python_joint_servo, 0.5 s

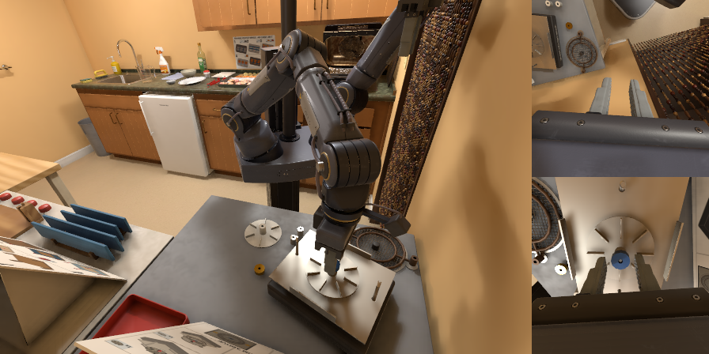R joints -36 66 -54 62 29 70 131, 606 -106 123, 0 0 -100, 69 -72 0, 38. L joints 25 14 73 77 -29 113 79, 354 159 453, 0 0 -100, -61 79 0, 24. Torso joints 570. Base. Camera 884 -286 539, -82 15 -56, 23 97 -6
right.servo_j([-0.627, 1.152, -0.939, 1.079, 0.512, 1.226, 2.285])
right.gripper.move(0.038)
left.servo_j([0.441, 0.248, 1.280, 1.339, -0.506, 1.970, 1.372])
left.gripper.move(0.024)
torso.move(0.570)
base.move(0.000, 0.000, 0.000)

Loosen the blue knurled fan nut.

right.servo_j([-0.620, 1.167, -0.929, 1.096, 0.519, 1.192, 2.278])
